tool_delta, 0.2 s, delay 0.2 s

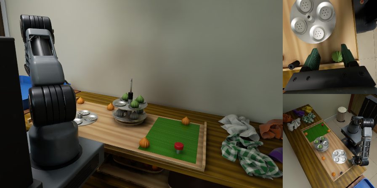R -443 364 919, 47 87 -16, -33 0 -95, 58. Base. Camera 466, 2 30 95, 100 -7 0

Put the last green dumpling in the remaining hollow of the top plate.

R467516507505502492500 B500500500
